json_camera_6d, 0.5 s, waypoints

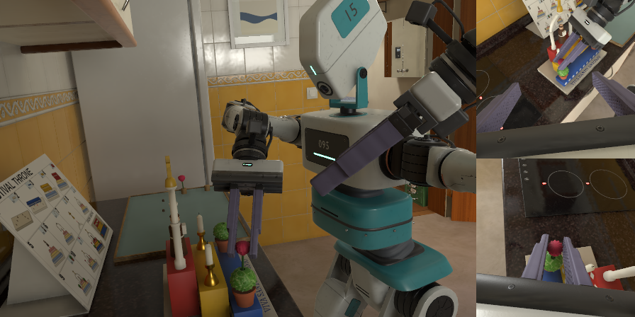R 7 153 651, -8 85 -52, -99 -2 11, 25. L 136 14 526, -62 59 51, 48 -23 85, 128. Base. Camera 450, -8 -97 -22
{"right": {"position": [0.007, 0.153, 0.651], "rotation": [-0.083, -0.527, -0.846, -0.993, -0.024, 0.112], "gripper": 0.025}, "left": {"position": [0.136, 0.014, 0.526], "rotation": [-0.620, -0.772, 0.142, 0.477, -0.227, 0.849], "gripper": 0.128}, "base": [0.000, 0.000, 0.000]}

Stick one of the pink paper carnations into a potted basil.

{"right": {"position": [0.007, 0.159, 0.654], "rotation": [-0.090, -0.536, -0.840, -0.993, -0.015, 0.116], "gripper": 0.025}, "left": {"position": [0.136, 0.014, 0.526], "rotation": [-0.620, -0.772, 0.141, 0.477, -0.228, 0.849], "gripper": 0.128}, "base": [0.000, 0.000, 0.000]}
